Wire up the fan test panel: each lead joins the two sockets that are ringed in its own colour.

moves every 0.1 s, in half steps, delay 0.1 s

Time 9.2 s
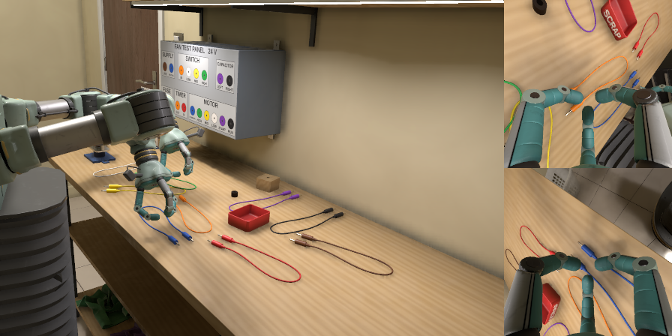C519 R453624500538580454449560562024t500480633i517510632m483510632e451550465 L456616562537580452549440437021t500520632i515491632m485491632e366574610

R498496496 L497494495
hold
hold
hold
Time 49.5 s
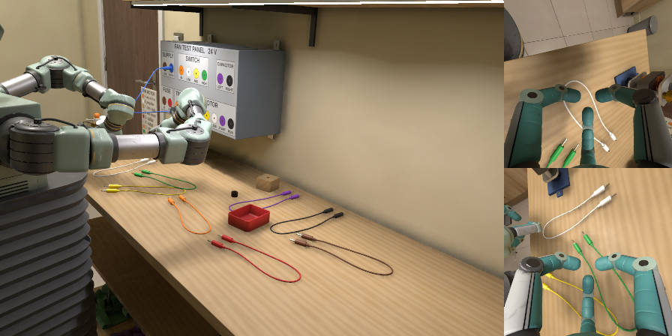C519 R427612611449579534583556495025t500479633i517510633m483510633e464580522 L373618611452580536436440548024t500520633i517490633m483490633e339549614

R477536520470530515500
R473542518475526512500
R472550516480520510500
R477546512
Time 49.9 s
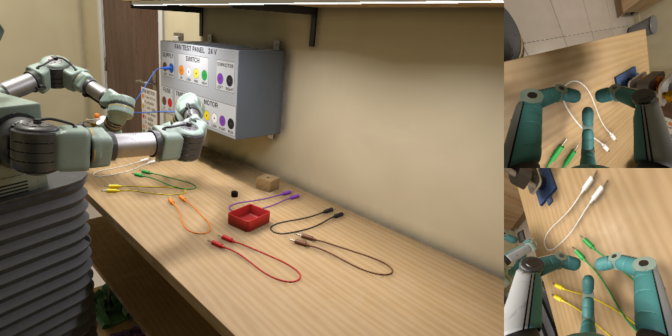C519 R424618614447580529574560470025t500479633i517510633m483510633e460580527 L373618611452580536436440548024t500520633i517490633m483490633e339548614

R481538507
R488522504
hold
hold
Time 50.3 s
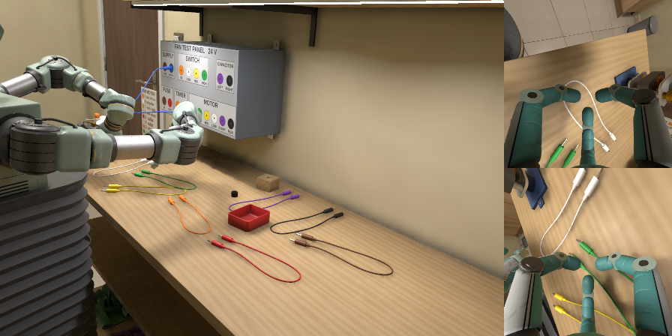C519 R421625616446580528571560463025t500479633i517510633m483510633e458583530 L373618611452580536436440548024t500520633i517490633m483490633e339549614

hold
hold
hold
R500498496
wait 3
